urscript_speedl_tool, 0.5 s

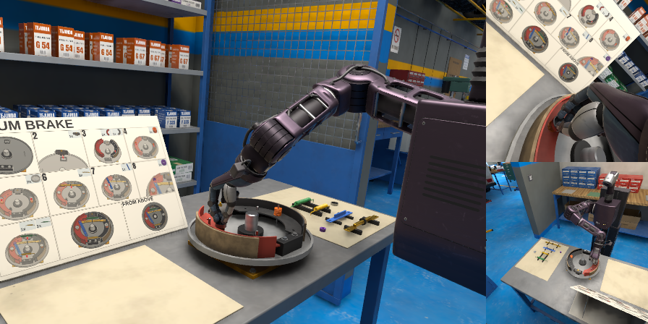R -19 284 738, 0 100 0, -73 0 68, 4, tips 13 33 104, 20 48 105, 5 50 105, -8 34 56, -18 33 50. Base. Camera 378, 2 22 98, 100 -8 0

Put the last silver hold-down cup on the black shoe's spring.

speedl(in_tool([-0.166, 0.013, -0.042, 0.00, 0.00, 0.00]), a=5)
rq_move(133)
set_thumb([0.001, -0.016, -0.003])
set_index([-0.004, 0.020, -0.002])
set_middle([-0.001, 0.026, -0.001])
set_ring([0.000, 0.000, 0.000])
set_little([0.000, 0.000, 0.000])
set_base([0.000, 0.000, 0.000])
